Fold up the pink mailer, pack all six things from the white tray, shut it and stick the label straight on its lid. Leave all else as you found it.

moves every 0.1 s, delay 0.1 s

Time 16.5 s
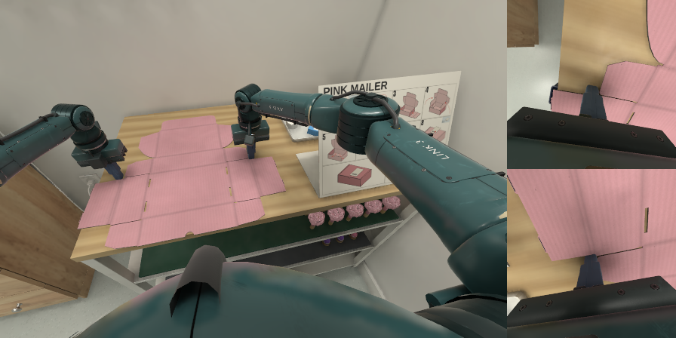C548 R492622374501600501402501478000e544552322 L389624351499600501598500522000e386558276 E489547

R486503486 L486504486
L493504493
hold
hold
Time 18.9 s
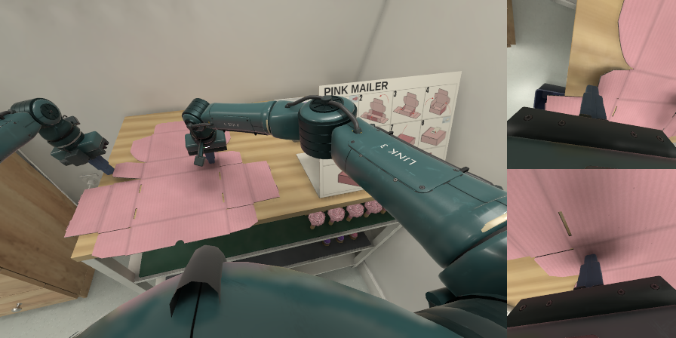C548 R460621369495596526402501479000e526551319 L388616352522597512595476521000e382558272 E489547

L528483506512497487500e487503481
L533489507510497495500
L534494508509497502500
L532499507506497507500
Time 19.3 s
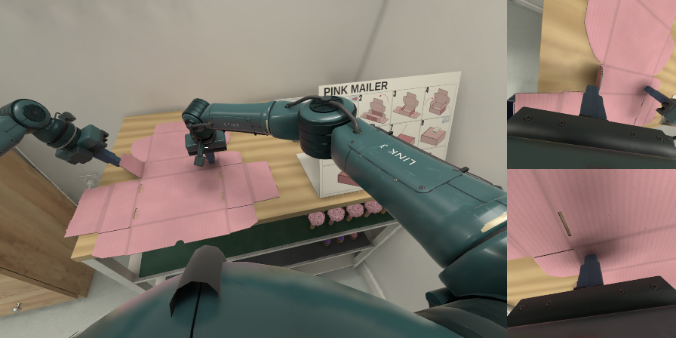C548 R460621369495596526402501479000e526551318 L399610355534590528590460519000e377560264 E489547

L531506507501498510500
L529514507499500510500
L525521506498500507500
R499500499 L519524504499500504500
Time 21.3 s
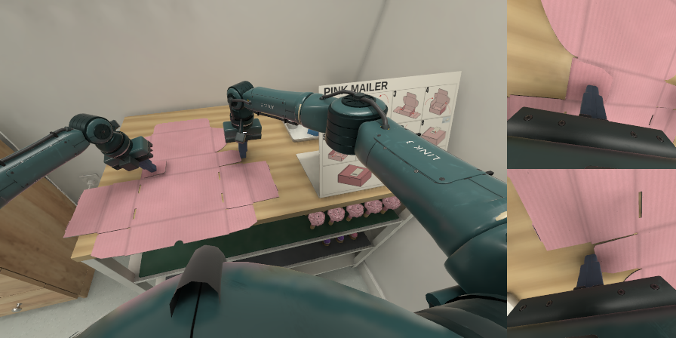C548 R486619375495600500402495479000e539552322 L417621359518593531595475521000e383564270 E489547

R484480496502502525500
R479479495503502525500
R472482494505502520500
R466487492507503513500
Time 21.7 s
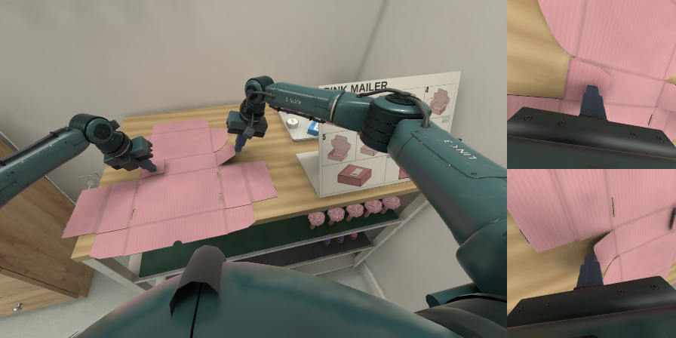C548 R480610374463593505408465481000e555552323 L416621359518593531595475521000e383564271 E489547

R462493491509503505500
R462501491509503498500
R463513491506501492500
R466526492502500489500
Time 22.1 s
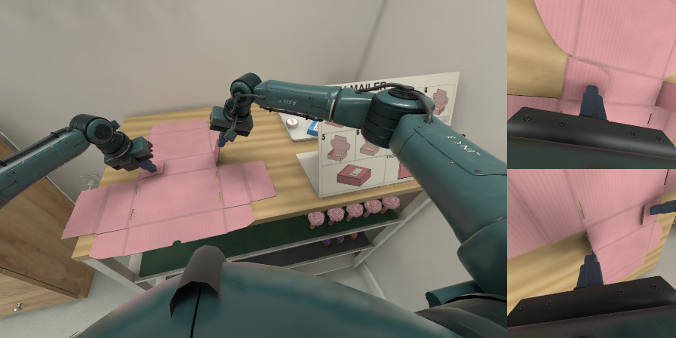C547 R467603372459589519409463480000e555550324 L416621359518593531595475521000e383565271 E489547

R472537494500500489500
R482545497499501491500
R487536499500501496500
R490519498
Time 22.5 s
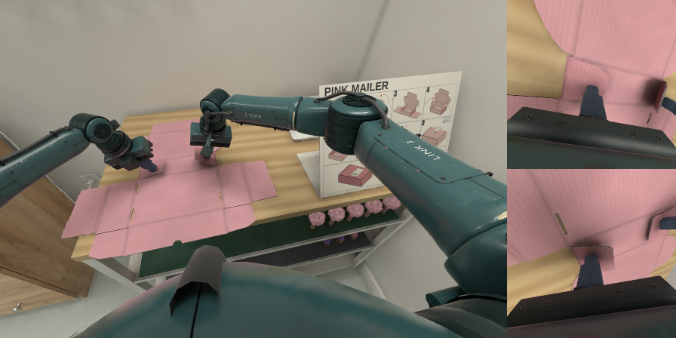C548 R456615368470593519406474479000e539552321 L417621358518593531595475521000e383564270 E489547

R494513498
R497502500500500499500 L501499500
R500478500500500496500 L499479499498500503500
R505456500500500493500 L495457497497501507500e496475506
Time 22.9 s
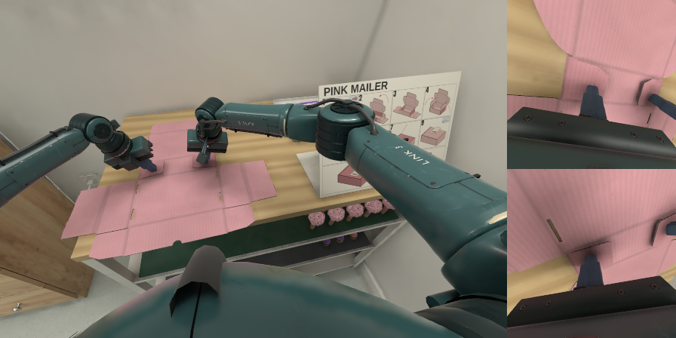C548 R454618367472594520405476480000e535554320 L417620358518594530595475521000e383564270 E489547

R516445498498499490500 L486445492494501509500
R523452497495499488500 L481452487491501509500
R516472498496499492500 L486473491493501506500
L494491497
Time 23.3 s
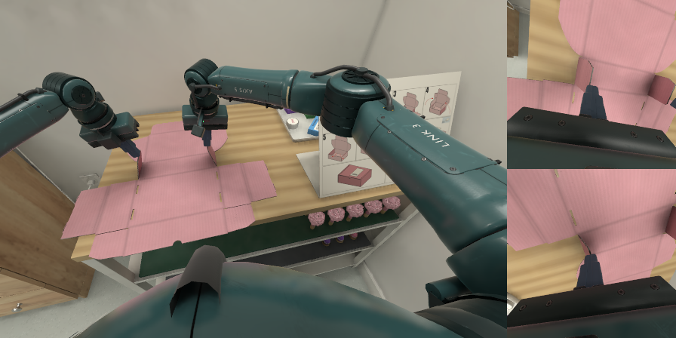C548 R461598367485597516403489479000e535542322 L411600355507597521597489521000e381554273 E489547

R501500500
hold
hold
L500500500
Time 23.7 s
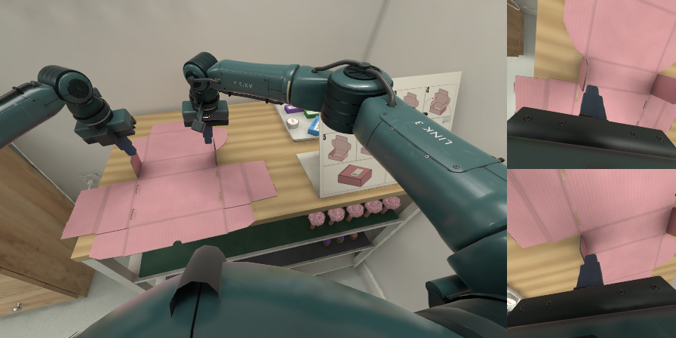C548 R461597367486598516403489479000e535541322 L411600355506598520597490521000e381552273 E489547

hold
R501501494499500499500 L498500495499500500500
R505501472497500497500 L490500475495499501500
R509501450496500496500 L481499455491499503500
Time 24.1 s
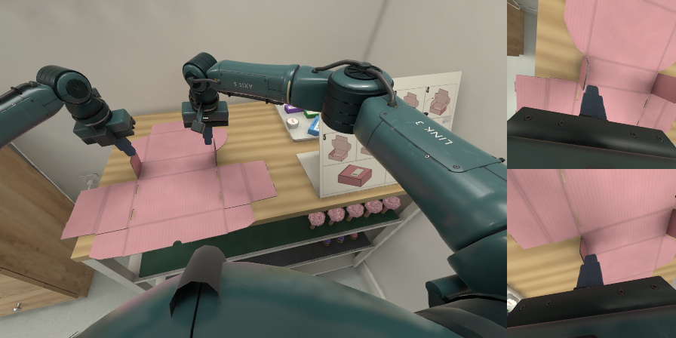C548 R461598366486598515403490479000e535541321 L411599354506598520597490521000e381552273 E489547

R511500438495499495500 L476499444488499504500
R511500436494499495500 L477499443488499503500
R510501437493499495500 L480501443491499502500e478494462
R510504438494499495500 L482503443494500502500e478493456
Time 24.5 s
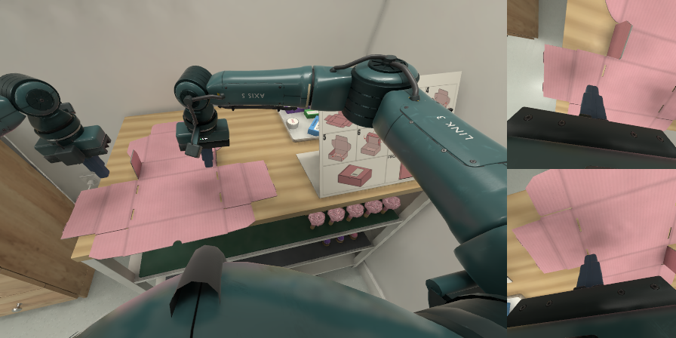C548 R466598339493599508403495478000e543539323 L401599330501600504597498524000e373551261 E489547

R509513443494499495500 L485504443e480493451
R508526453495499496500 L488508444
R505543472497500497500 L490518450499500500500
R502552489 L492530459
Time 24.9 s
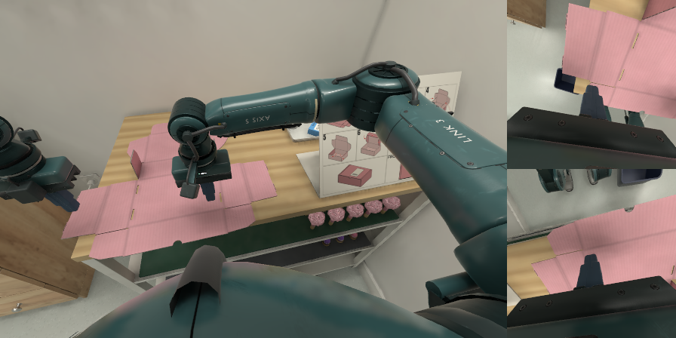C548 R470606318499600501403500477000e545541323 L395602307500600501597500524000e364548241 E489547

R501542498 L495543477
R501525500 L498549492
R500514500 L500540499
R500508500 L501525501
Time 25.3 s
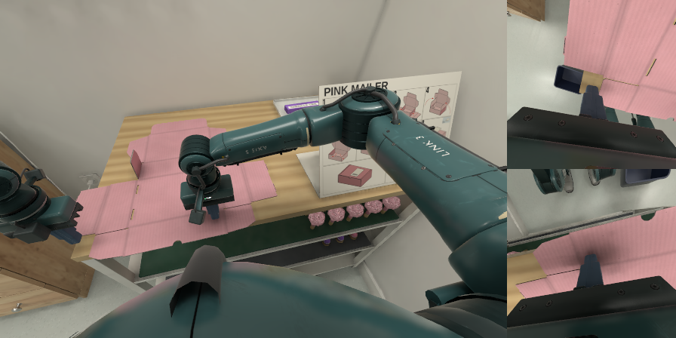C548 R470620317500600500403500478000e543550322 L393617298500600500597500523000e363550231 E489547

R500504500 L501514500
L500509500
hold
hold
R501504499 L501502499
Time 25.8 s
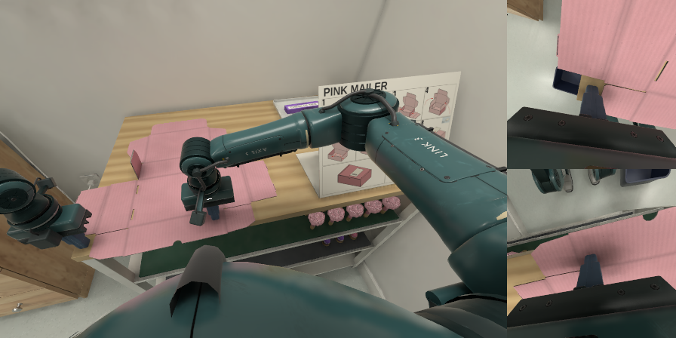C548 R470621317500600501403500478000e543550323 L394624299500600500597500523000e363552232 E489547

R502504498 L504500499
L508500499
L511500501
R502504498 L508500502
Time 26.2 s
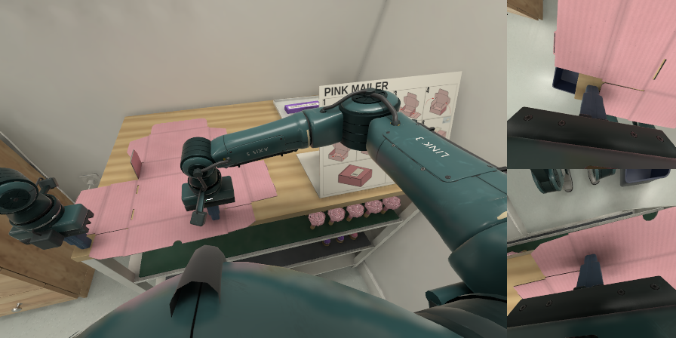C548 R470621317500600501403500478000e544550322 L396624298499600500597501523000e363552232 E489547

L504499501
L504495501501500497500
L504490502502500493500
L506485502503500486500
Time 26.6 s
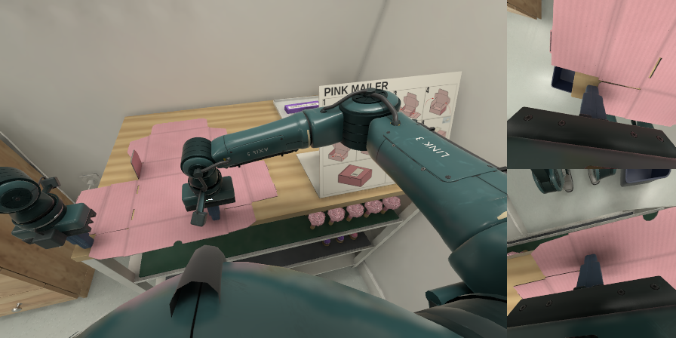C548 R471621317500600501403500478000e544550322 L397623298501600500597499524000e363553233 E489547

L508482503505500481500
L513479503506500478500
R500504498499499500500 L518478505506501478500
L526481507504501482500
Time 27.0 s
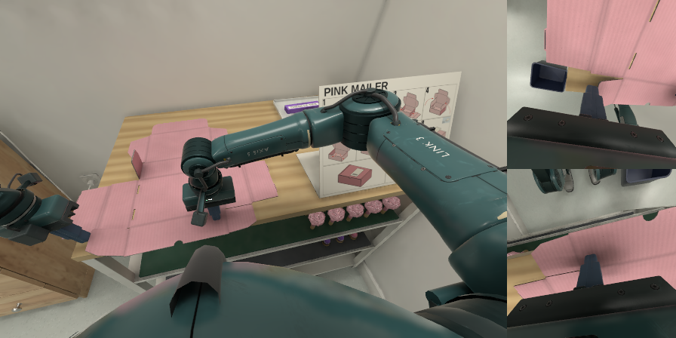C548 R471621317500600501403500478000e544550323 L400615299527596507593472523000e362549226 E489547

L532486508503500488500
R499504499 L536492509501500496500
L535498509499500503500e502506523
L531502508498500508500
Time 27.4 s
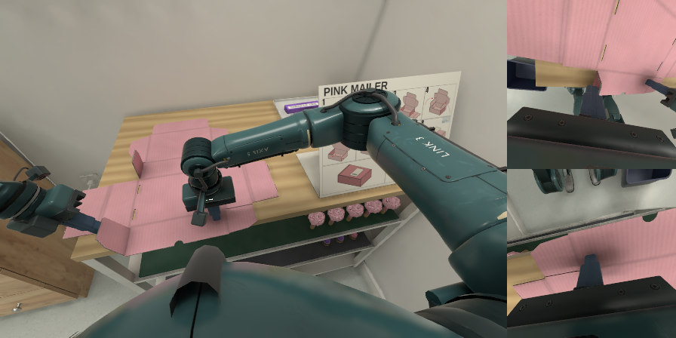C548 R471621317500600500403500477000e544550322 L412610302538592509589461522000e362549227 E489547

L530509508497500510500
L527517507498500509500
R499503499 L522523506499500506500
R499496499 L515524504499500503500
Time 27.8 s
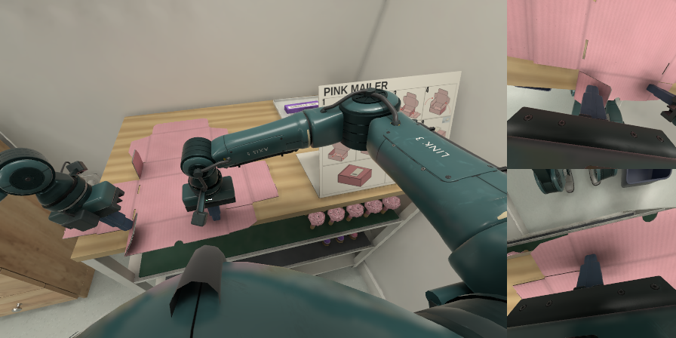C548 R471621317500600500403500477000e544550322 L424614305526596507594473523000e365553240 E489547

R504488501 L510521503
R532487508 L505514501
R561492514 L503507500
R572501516
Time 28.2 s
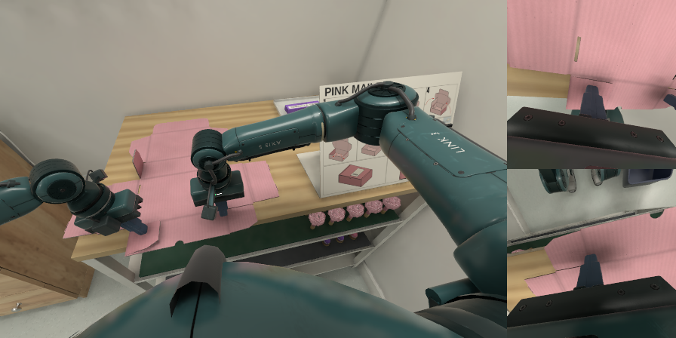C548 R476618318500600500403500477000e550548323 L428621306525597506594475523000e367558245 E489547

R565507514 L501502500
R540511508
R514512503
R492508499
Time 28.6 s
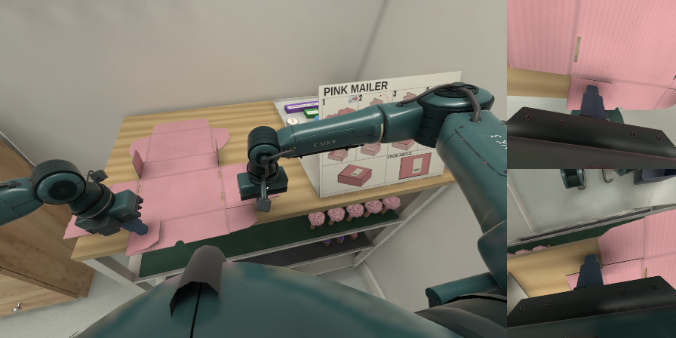C548 R501620323500600500403500477000e574547320 L428622306524597506594475523000e367558245 E489547

R482504497
R486500497
R491498498
R494495499499500504500
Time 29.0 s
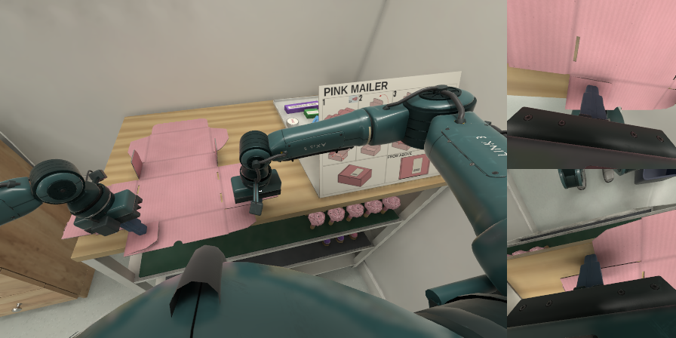C548 R497622323501600500403501477000e570548321 L428621306524597506594475523000e367558245 E489547

R493491499498500508500
R492486498497500514500
R489482497495500520500
R485479496494500524500
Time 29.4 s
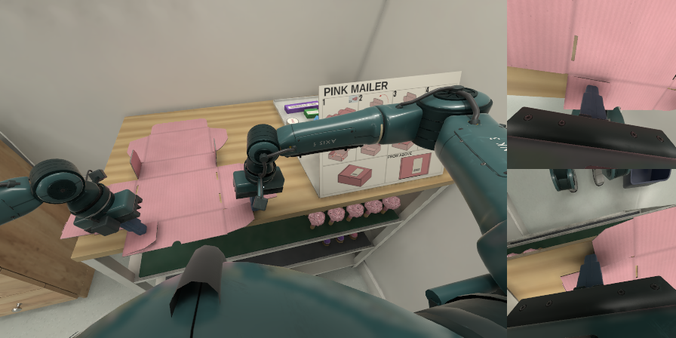C548 R496618322489599498403489477000e574548320 L427621306524597506594476523000e367558245 E489547

R480478496495500524500
R473481494496500519500
R468487493497500511500
R464493491499500503500
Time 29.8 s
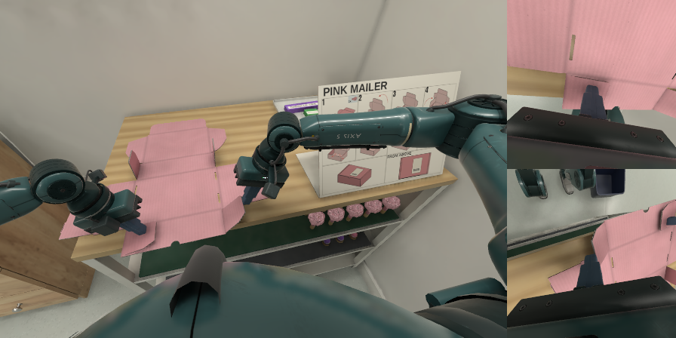C548 R489608321462592492410461479000e584550316 L427621306523597506594476523000e367558245 E489547

R463502491500500496500
R465506493502500492500
R469509493502500490500
R473516494502500492500
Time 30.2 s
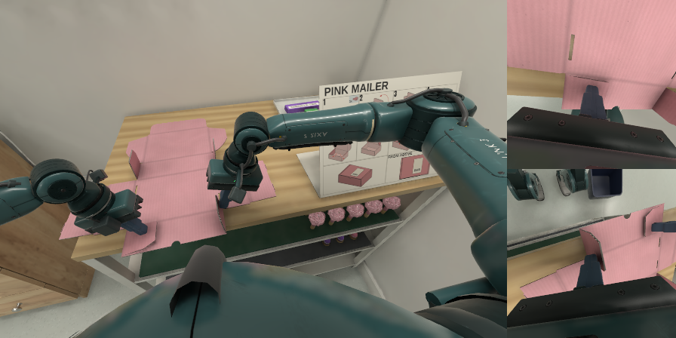C548 R475609317468595493408467479000e570550321 L428621306524597506594475523000e367558245 E489547

R478522495502500495500
R485524497501500497500
R490521498
R494514499
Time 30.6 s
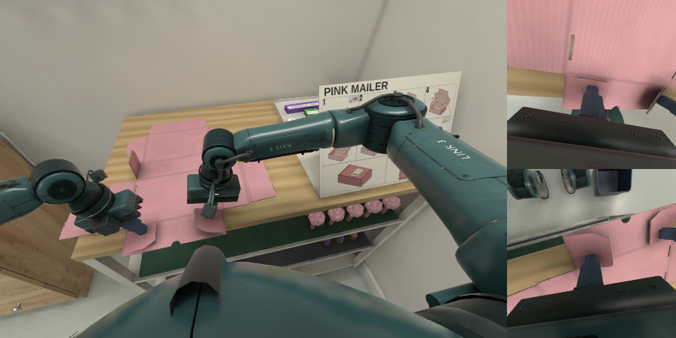C548 R467616315475597494406474478000e555552322 L428621306524597506594475523000e367558245 E489547

R497503500 L501499500500500500500
R501479500501500497500 L499480499499500503500
R505456500502500494500 L496457497499500506500
R514446498502500491500 L488446492498500509500
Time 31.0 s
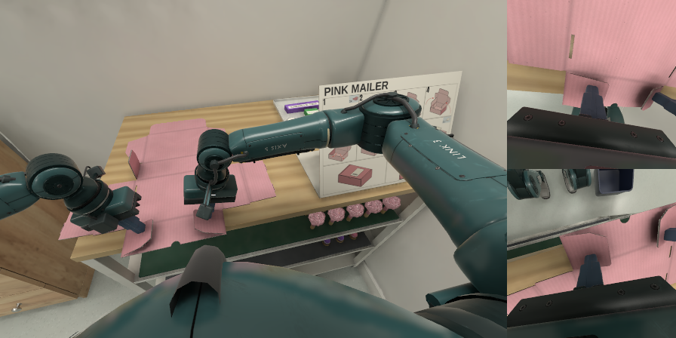C548 R466616315477597494405476478000e553552322 L428619306523597505595477523000e367557245 E489547

R522451497502500489500 L481451487497500511500
R517469498501500492500 L485470490498500508500
hold
R501500500500500499500 L499500499
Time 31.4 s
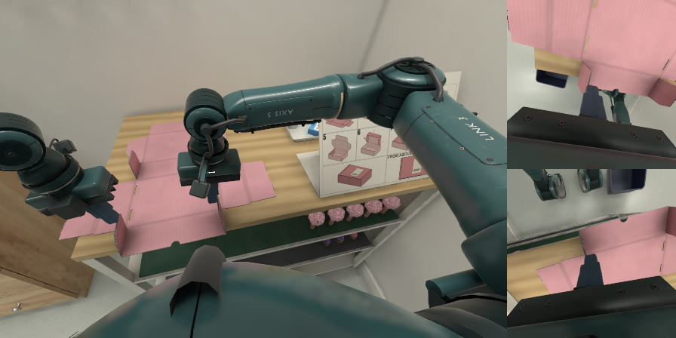C548 R472598314489599498403489478000e553540323 L422600302510599503597490523000e366550245 E489547

hold
hold
hold
hold
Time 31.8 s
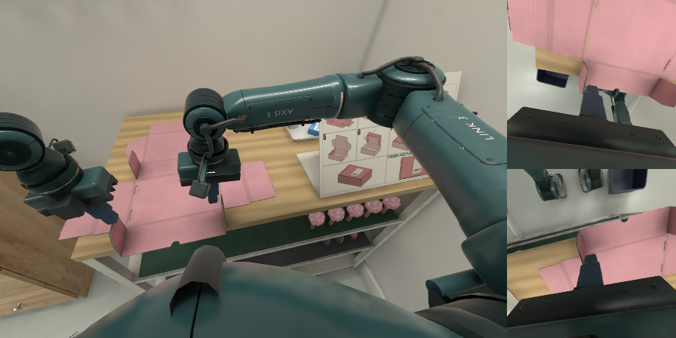C548 R472597314490599498403490478000e553539323 L422599302510599503597490523000e366550245 E489547

R496499497501515502540e499494500 L500499512500515501540e504496513
R493497494502530503540 L500499524501530502540
R492497492503537504540 L500498531501538502540
R492497492503538504540 L500499530501538502540
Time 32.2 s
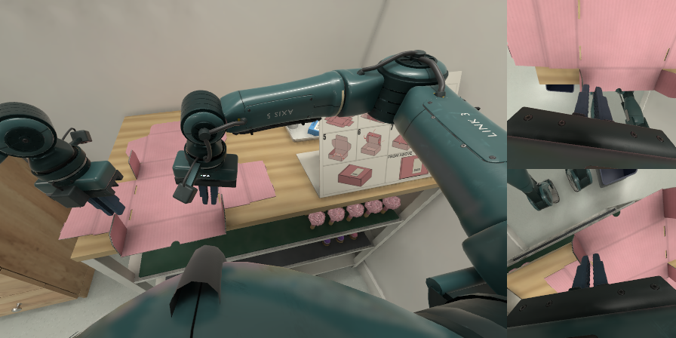C548 R471597313487599503401487505012e552537323 L422599308508600501600492496015e367549250 E489547

R492497492503538504533 L500498530502537503540
R492497492503538504500 L500498530502537503540
R492499492503538504500 L500499530502538502540
R492500492503538505500 L500499530502538502540
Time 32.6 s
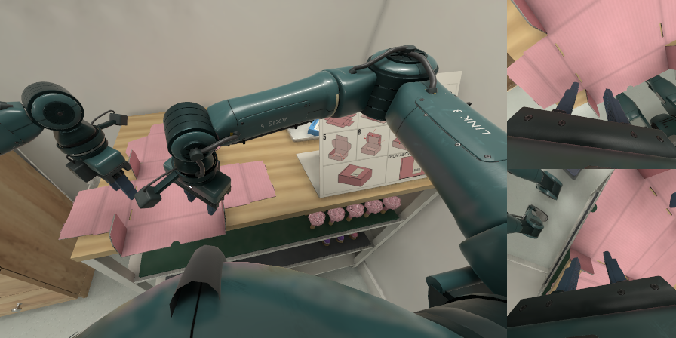C548 R467595309486598514419480555048e548536323 L422598321505600498583495445051e372550261 E489547

R492502492503538506500 L499499529502537503533
R492506491504537507500 L499502529502537503500e514494520
R490519489506534508500 L500516527502534502500e514499518
R488533488509528510500 L500531523502528502500e512510512
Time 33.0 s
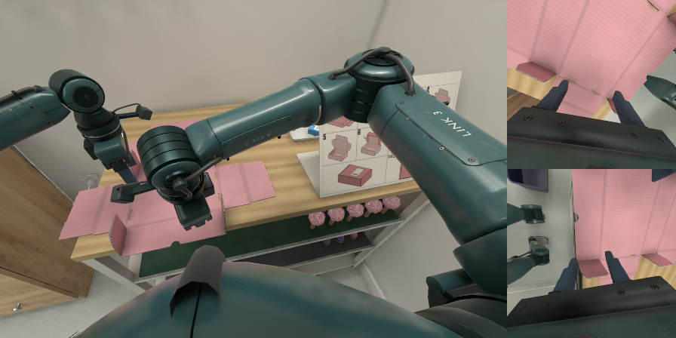C548 R464598305488596526460471587050e540536322 L422599333501600499543499410087e379549270 E489547

R486546489511516512500 L500547514501517501500e510520507
R488550492512506511500 L499554505e506522501
R491543500508501507500 L500549500
R495530510 L500536499
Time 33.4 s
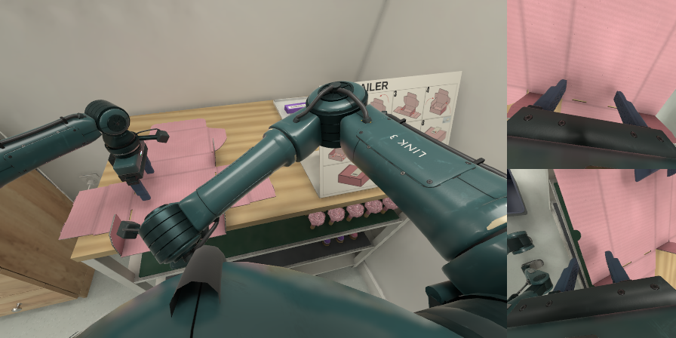C548 R459616301481588543484454587050e529546320 L421619338500600499524499403088e383555274 E489547

R497516515 L500519500
R498507514
R498500511
R498495506
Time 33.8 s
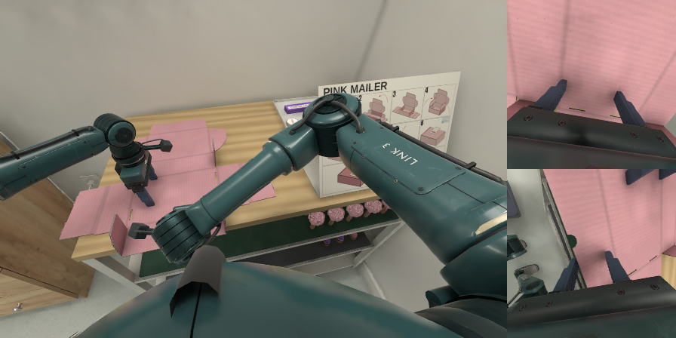C547 R457623307480588544484453587050e529551320 L421623339500600500524500403088e384559274 E489547

R498488505
R498483507
R497480511499501500500
R496479514498501500500
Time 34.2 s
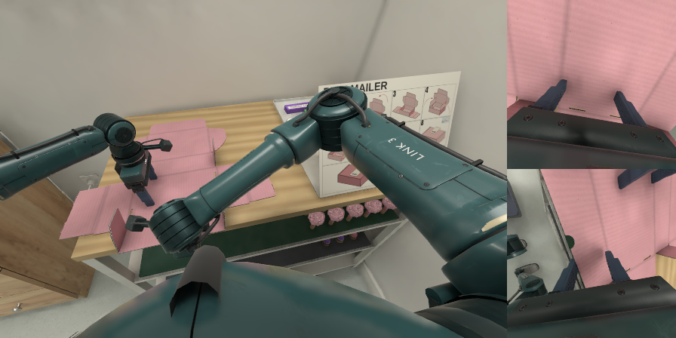C547 R457618308480588543484454587051e530548320 L421623339500600500524500403088e384559274 E489547

R494479517495500500500
R494482519492499499500
R494486522489500497500
R494491522486500496500
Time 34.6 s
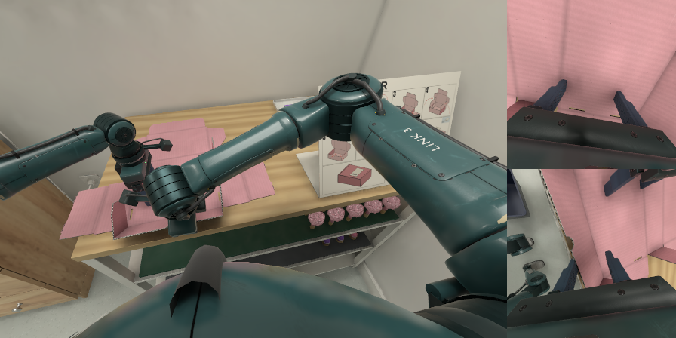C547 R455610314482592534482463591051e533544322 L421623339500600500524500403088e384559275 E489547

R495496522484499496500
R496501520483499496500
R497510515484499497500
R498517507487499498500
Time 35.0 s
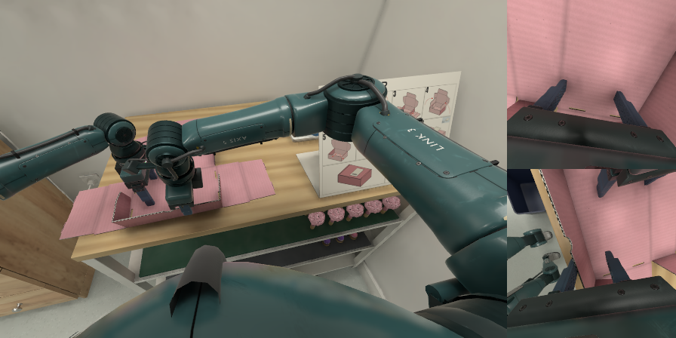C547 R453609321487599512479486597050e535545322 L421623339500600500524500403088e384559275 E489547

R501522497490499498500
R502521489493499498500
R502515491
hold
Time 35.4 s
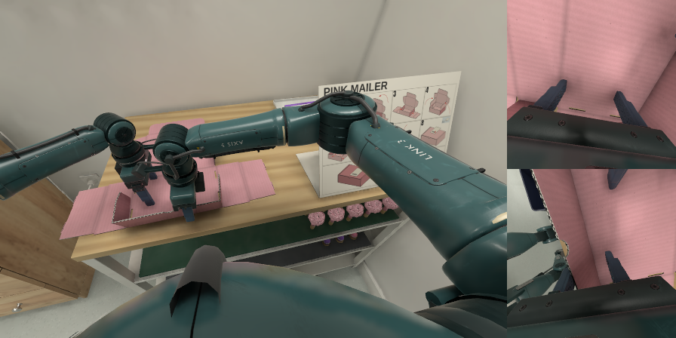C548 R454617318490599498477500597050e534551321 L421623339500600500524500403088e384559274 E489547

R500502501
R500501502499500500500
hold
hold
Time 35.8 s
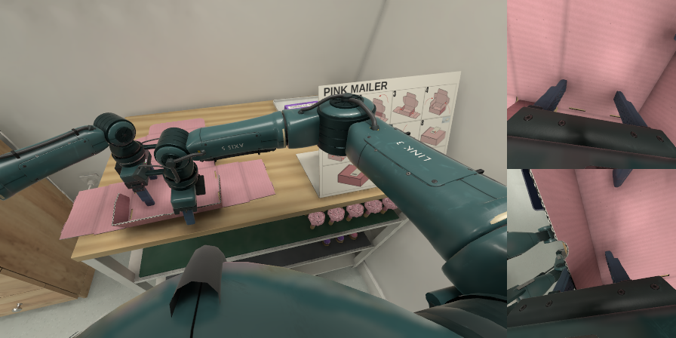C547 R454617318490599498477500597050e534552321 L421623339500600500524500403088e384559275 E489547

R500501502500501500460
R500501502500501500460
R500501502500500500460
R500501503500500499461
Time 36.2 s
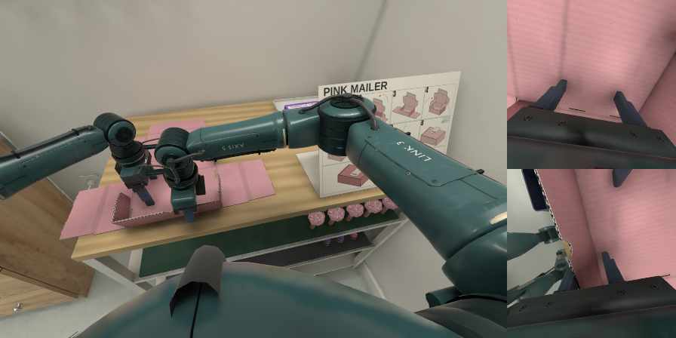C547 R454617318490599498477500597034e534552321 L421623339500600500524500403088e384559275 E489547

hold
hold
R499501502
hold
